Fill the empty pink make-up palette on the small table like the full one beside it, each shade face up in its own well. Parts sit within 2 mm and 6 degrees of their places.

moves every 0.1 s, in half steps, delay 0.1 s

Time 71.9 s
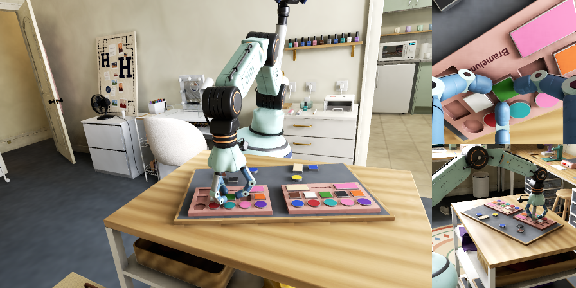C518 R499589402500600500543500410029t500477632i519510633m479509633e534500477

R500496500t500499500i501501500m499501500
R502492502500500500500t500497500i503502500m497502500
R512482510500504500500t500495500i505503500m495503500
R525476521500510500500i505503500m496503500
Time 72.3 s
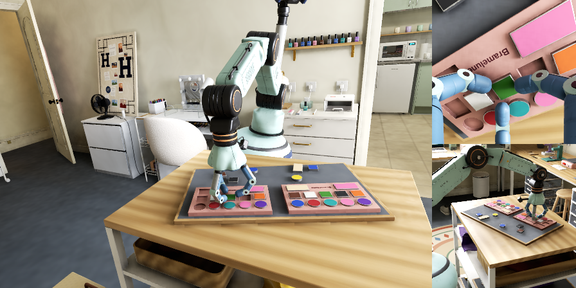C518 R500587403500600500542500409034t500474632i521511632m477511633e535498478

R547478534500518500500t500498500m498503500
R565486547500524500500m500502500
R577492557500530500500
R580496561500530500500
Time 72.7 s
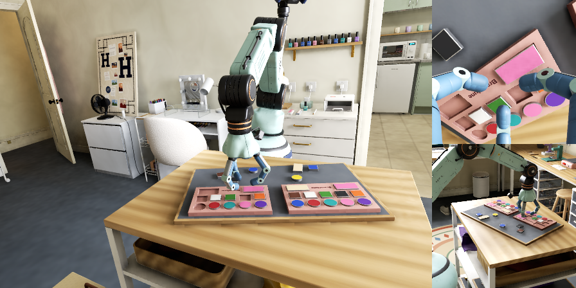C518 R510584411499600499529499404040t500472632i524513632m475513633e541490484

R582500563502530500500
R582500561502530500500
R579502559502530498500
R580504561500530498500
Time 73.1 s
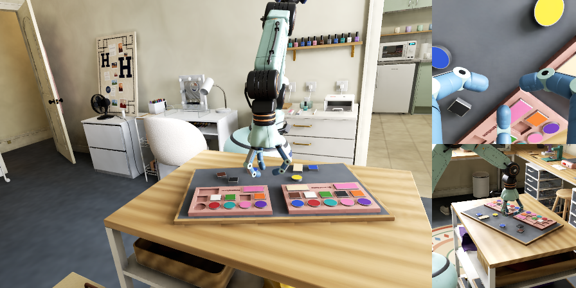C518 R528584424499600499506499400040t500472632i524513633m476514633e553478494

R580506561500530500500
R580508561502530500500
R577512559502530498500
R570512552502528498500
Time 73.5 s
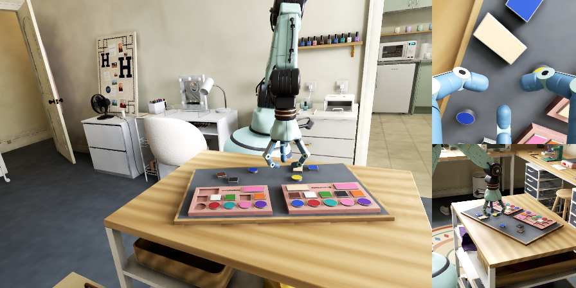C518 R545586438499600499483499401040t500472632i524513633m476514633e562471504

R552510539502520500500
R534508525500512500500
R516504512500506498500
hold
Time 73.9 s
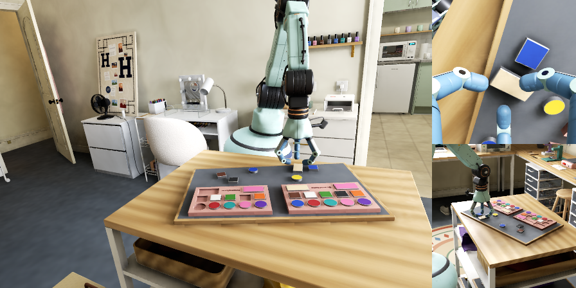C518 R555588446499600499470499405040t500472632i524513633m476514633e567468510

hold
hold
R500508500
R500516500
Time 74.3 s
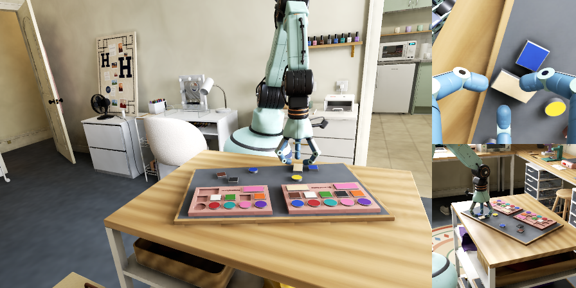C518 R556588446500600499470499405040t500472632i524513633m476514633e567468511

R500518500
R500514500
hold
hold
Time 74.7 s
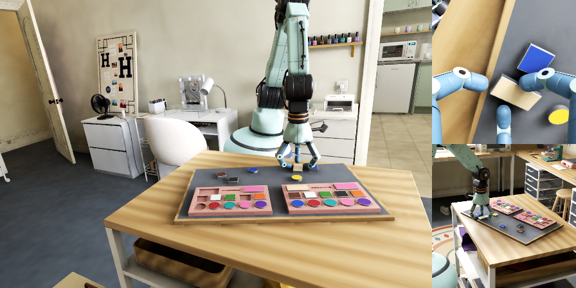C518 R556591446500600500470500405040t500472632i524513633m476514633e567469508

hold
Rt500506500i496498500m504498500
R500500500500502500500
Ri496498500m504498500
Rt500503500i496498500m504498500
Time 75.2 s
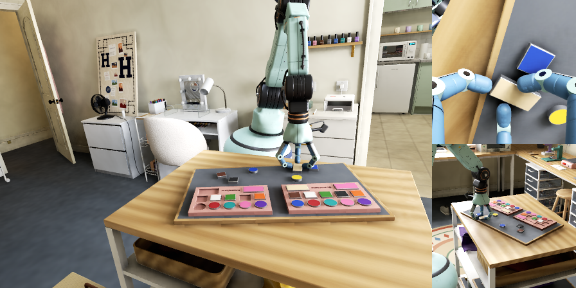C518 R556591446500600499469499405032t500477632i522512633m478512633e567469508

Rt500498500i499500500m501499500
Rt500500499i496498498m504498498
Rt500502498i493497496m507497496
Rt500504498i492496496m508496496
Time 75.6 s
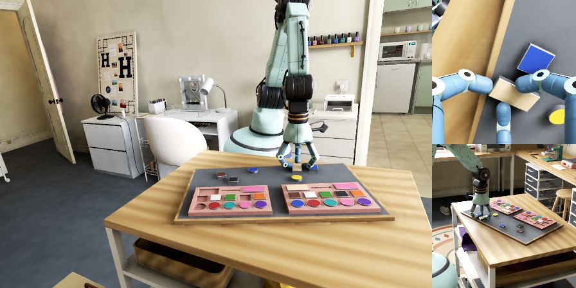C518 R556591446500600499469499405030t500477632i520511633m480511633e567469508

hold
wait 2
Rm508498496
R500496500
R500486500i493498496
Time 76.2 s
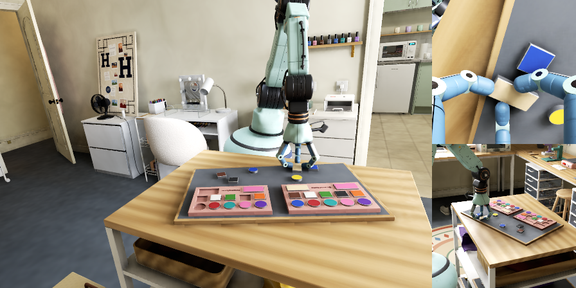C518 R556591446500600499469499405028t500479631i520509632m479509633e567469508

R493478495500504500500
R480474491500510500500
R457474480500524500500
R431478468500538500500
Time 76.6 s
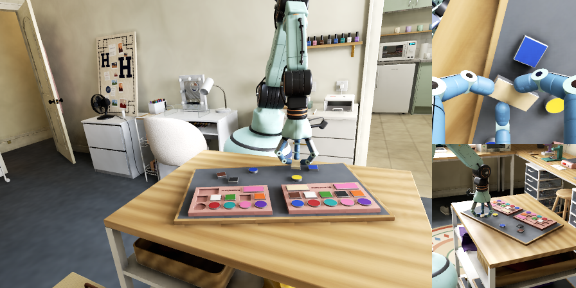C518 R553586444500600499464499407028t500479631i520509632m479509633e565468510

R415488460500548500500
R407496455500554502500
R404500453500556502500
R404500453500554500500
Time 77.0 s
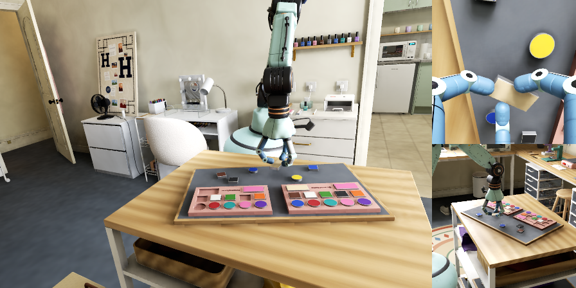C518 R534584435500600500432500426028t500479631i520509632m479509633e556473501

R405500455500554500500
R403500456498556502500
R402502454498556502500
R404504453500554502500
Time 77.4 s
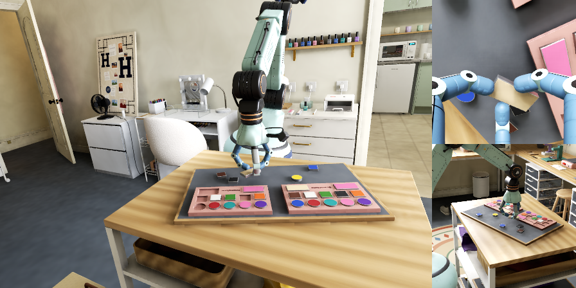C518 R516584426500600500411500455028t500479631i520509632m479509633e548478495

R407508455500552502500
R409510457498552502500
R424510465498544500500
R448510475498530500500
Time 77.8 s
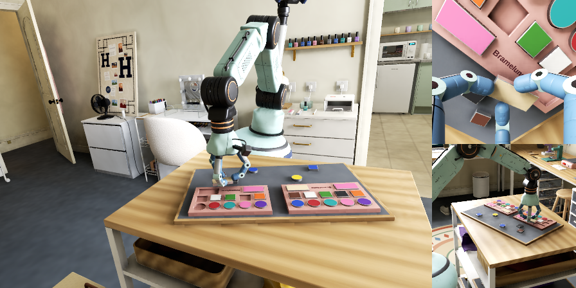C518 R493585415500600500400500498028t500479631i520509632m479509633e532492484

R472506486498516502500
hold
hold
R502500500500500500500
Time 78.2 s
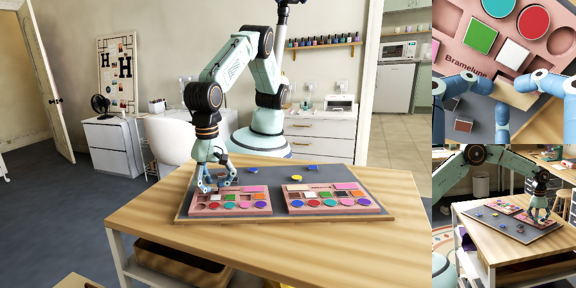C518 R488587413499600500400500509028t500479631i520509632m479509633e530494483

hold
hold
R500502500
R500506500500502500500
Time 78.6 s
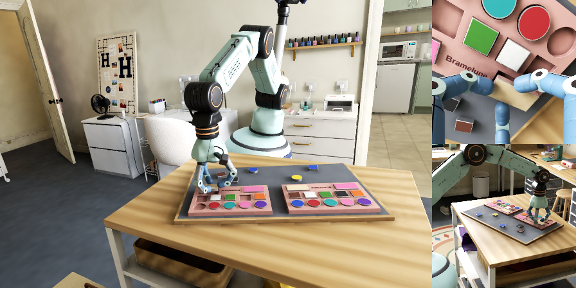C518 R488587413500600500400500509028t500479631i520509632m479509633e530494483

R500510498
R500510498
R500508500
R500506502
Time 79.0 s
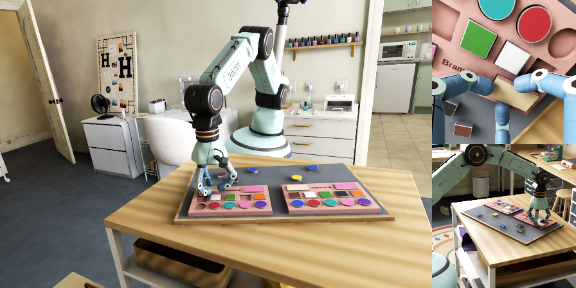C518 R488589412500600500401500510028t500479631i520509632m479509633e530495482

R500506500
hold
R500500500
Rm508499496
hold
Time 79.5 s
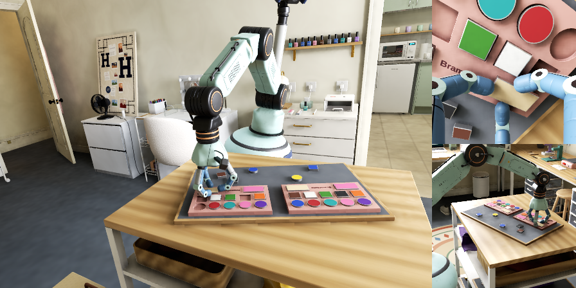C518 R488589412500600500400500510028t500479631i520509632m479509633e530495482

Rt500501499i496499498m505499498
Rt500501500i499500500m501500500
R500498500t500498500i502501500m498501500
R500496500t500495500i504502500m496502500
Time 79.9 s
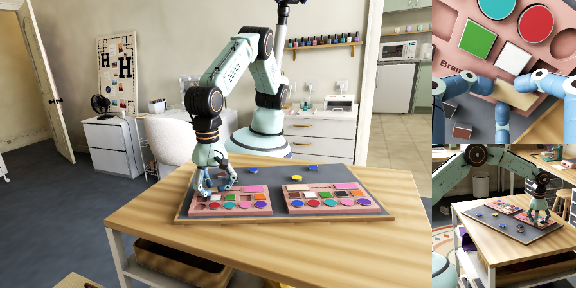C518 R488589412500600500400500510028t500479631i520510633m479510633e530495482

R501488506500498500500t500494500m495502500
R505478520500496500500t500495501i503503500m497503500
R510478541500492500500
R514488569500484500500m500502500
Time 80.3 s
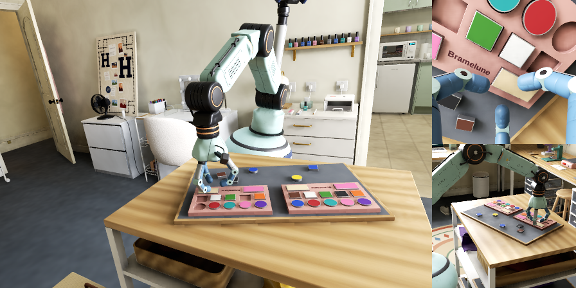C518 R489586417500600500400500507039t500473632i524512633m475513633e531490486

R519500586500480500500i500501500
R520508594500478500500i500501500
R518510582502482500500
R512510557502488500500
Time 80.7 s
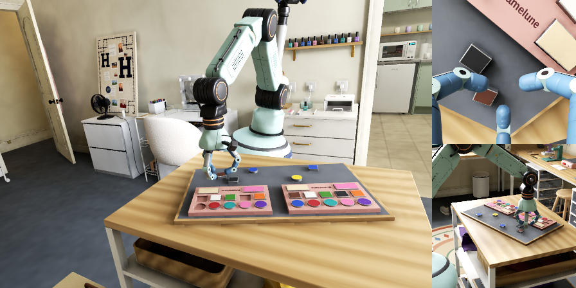C518 R492587434499600499400499493040t500472632i524513633m476513633e535481494

R507506531502492500500
R502504514
hold
hold
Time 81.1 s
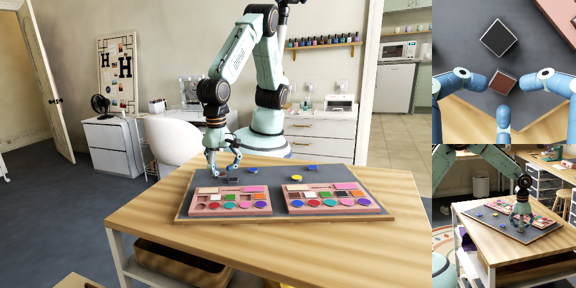C518 R493588440499600500401499488040t500472632i524514633m476514633e537477498

R500508500
R500516500
R500518500
R500514498
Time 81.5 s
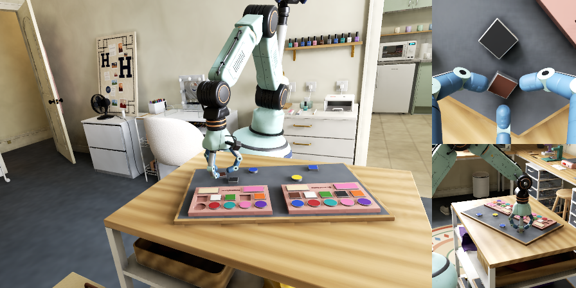C518 R493590440499600500401499488040t500472632i524514633m476514633e537478497

hold
R500502500
hold
hold
Rt500505501i496498500m505498500
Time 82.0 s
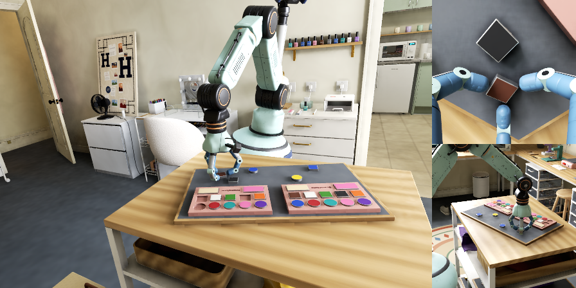C518 R493591440499600500401499488040t500472632i524514633m476514633e536479496

hold
Ri496498500m505498500
Rt500503500i496498500m504498500
Rt500500499i498499499m502499499
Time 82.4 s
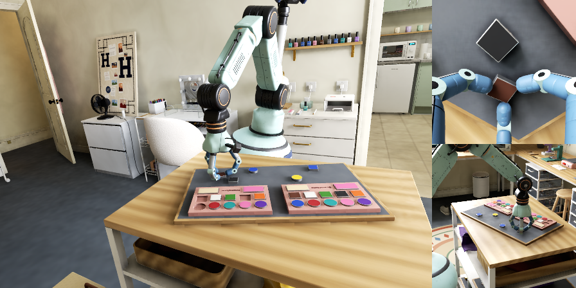C518 R493591440499600500401499488031t500477633i521512633m480512633e536479496

Rt500501498i496498497m504497497
R500500500t500501498i496498497
R500492500
R500482498t500502499i496498498m504498498
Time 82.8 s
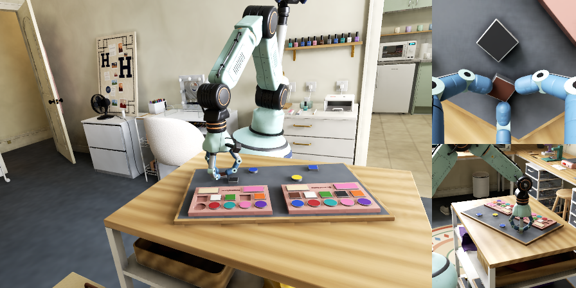C518 R493591440499600500401499488029t500477632i520511632m481510632e537479496

R494476487500502500500t500503499m505498498
R488472471500504500500t500504498i495497497m506498497
R478476447500508500500i494497497m506497497
R471482423500514500500
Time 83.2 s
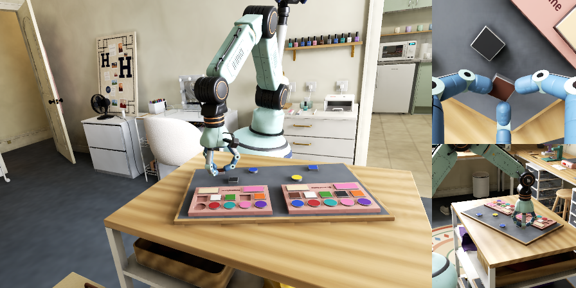C518 R492585435499600500400499491029t500477632i520511632m481511632e536479496

R465494410500516500500
R462504408500514500500
R462510408498514500500i494496497
R467512416498514500500
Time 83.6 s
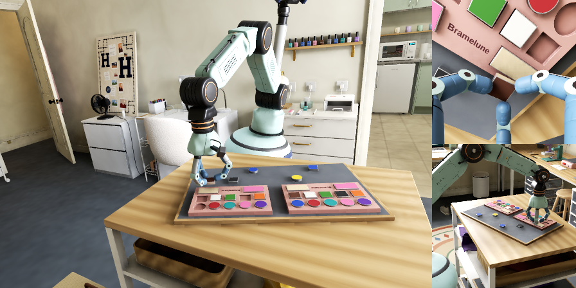C518 R483585414500600501400500503029t500477632i520511632m481510632e527495483

R474510435498510500500
R484508458498506500500
R491504481
hold
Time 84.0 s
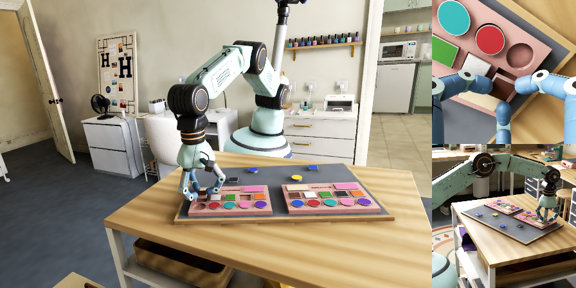C518 R480587404500600500400500509029t500477632i520511632m481510632e523507477

hold
hold
R500502500
R500504500500502500500
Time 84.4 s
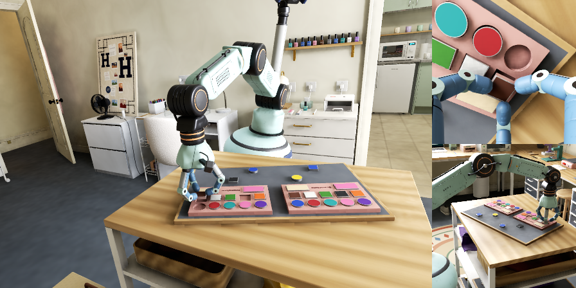C518 R479587404500600500400500508029t500477632i520511632m481510632e523507477

R500508500
R500508500
R500506500
R500504500
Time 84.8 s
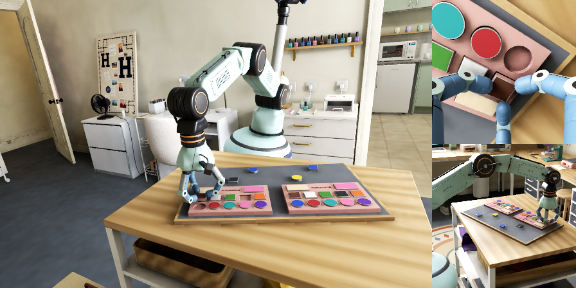C518 R479588404500600500400500509029t500477632i520511632m481510632e523507477

R500504500
hold
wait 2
Rt500502499i497498499m503498499
Rt500500501i499500500m501500500
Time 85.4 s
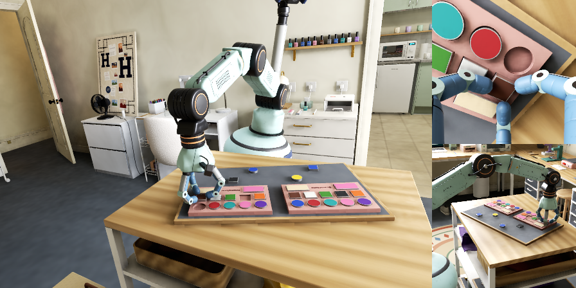C518 R479589404500600500400500509029t500477632i520511632m481510632e523507477

R500496500t500498500i502501500m498501500
R500492502t500495500i504502500m496502500
R507482509m495503500
R519476519i503502500
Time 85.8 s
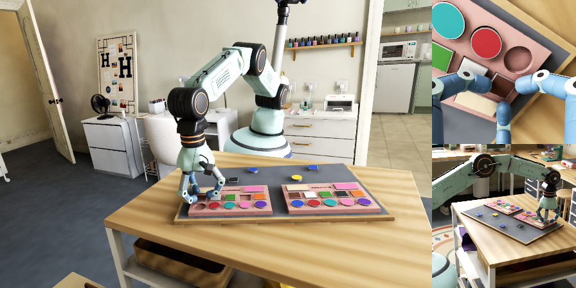C518 R479588404500600500400500509032t500475632i521512632m480511632e523507477

R536480537
R550492553500502500500m499501500
R558502564
R560508566500502500500
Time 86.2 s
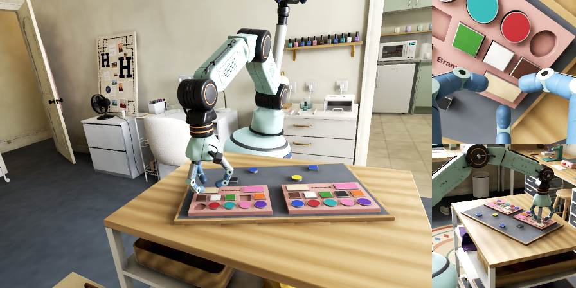C518 R486584412500600499400500510039t500472632i524513632m476513632e529495483

R560510564500504500500
R553512561502504500500
R541510547
R526508527
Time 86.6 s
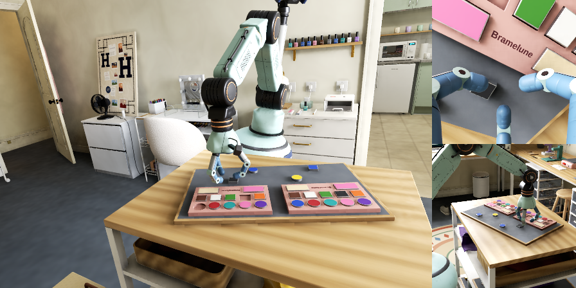C518 R499587426499600499401499512040t500472632i524513632m476514632e539482492

R512504512
hold
hold
hold
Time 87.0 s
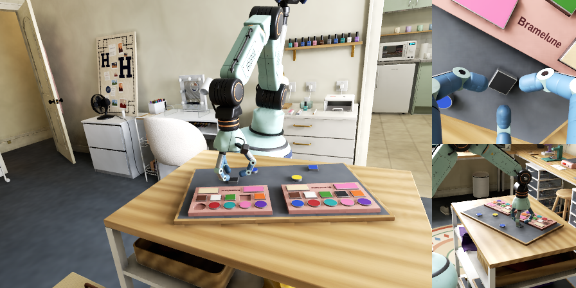C518 R502588430500600500401500512040t500472632i524513632m476514632e541480494

R500510500
R500518500
R500518498
R500512500
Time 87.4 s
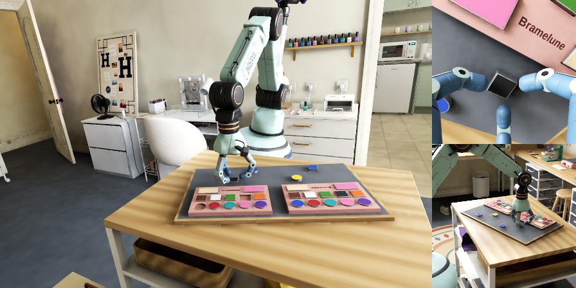C518 R502590430500600500401500512040t500472632i524513632m476514632e540481493

R500508500
hold
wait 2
Rt500506500i496498500m504498500
hold
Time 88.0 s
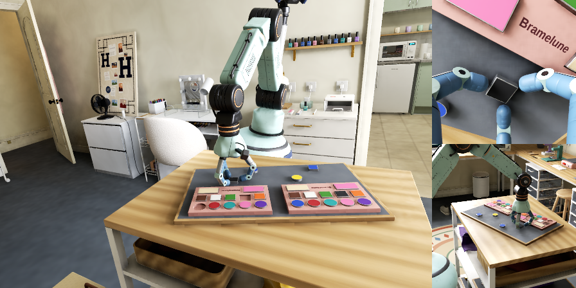C518 R502591429500600500401500512039t500472632i524513632m476514632e540482492

Rm504498500
Rt500503500i496498500m504498500
Rt500498500i499500500m501499500
Rt500500499i497498498m503498498
Rt500501498i496498497m504498497
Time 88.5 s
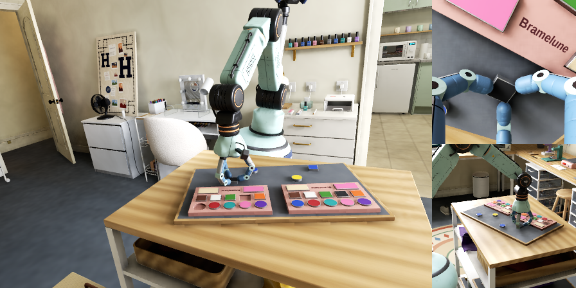C518 R502591429500600500401500512030t500477632i520511632m480511633e540482492

R500500500t500503499i495497498m505498498
Rm505498498
Rt500504499i495497498m505497498
R500496500i494497497m506496497
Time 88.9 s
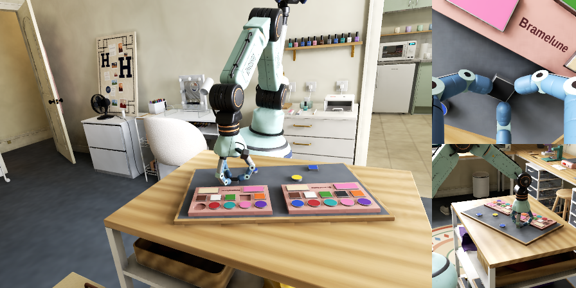C518 R502591429500600500401500512029t500477632i519511632m481511632e540481492

R500488500t500504498
R501480492i493497496m507496496
R503474479
R508476456500498500500
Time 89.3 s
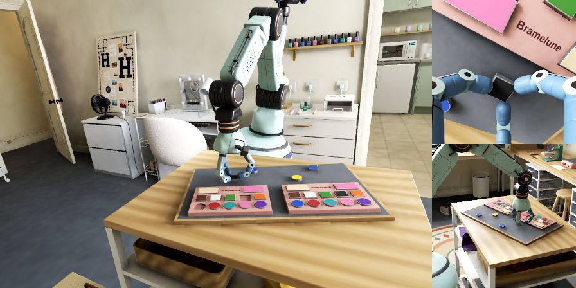C518 R502588428500600500401500512029t500477632i519511632m481511632e541481493

R514482427
R519494408500496500500t500505497
R518506402
R514510419
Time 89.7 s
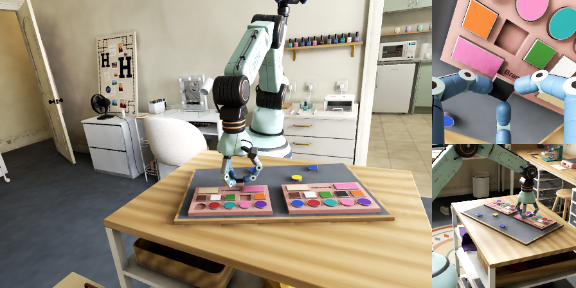C518 R506585412500600500401500510029t500477632i519511632m481511632e540487486

R510508444498498500500
R508506469
R503504490
R500500498
